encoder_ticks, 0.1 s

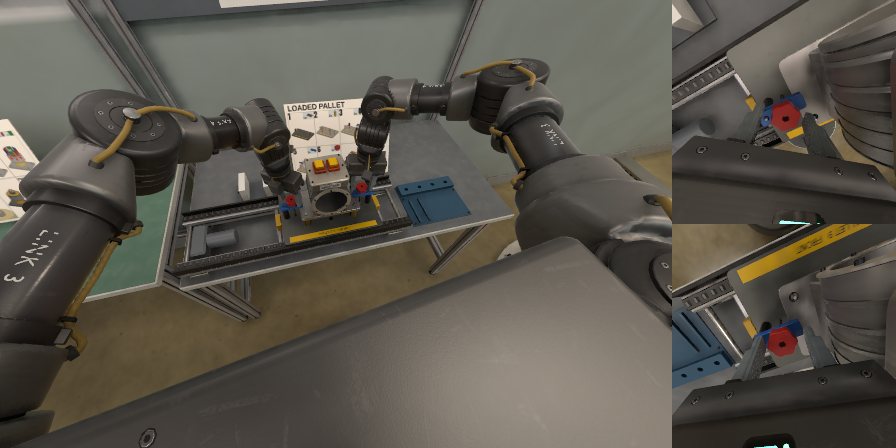R joints 87 34 -103 86 -72 1 156, 564 -273 176, 0 7 -100, 25 97 6, 54. L joints 94 -14 -126 55 -56 25 -60, 590 -39 177, -1 -7 -100, -71 -70 6, 54. Torso joints 837. Base. Camera 116 -23 739, 51 -18 -84, -34 -94 0
3042,2437,874,3024,1226,2061,3824,54,3114,1891,615,2668,1406,2333,1361,54,837,0,0,2048

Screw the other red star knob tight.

3051,2442,879,3033,1219,2064,3828,54,3125,1898,623,2684,1402,2332,1365,54,837,0,0,2048
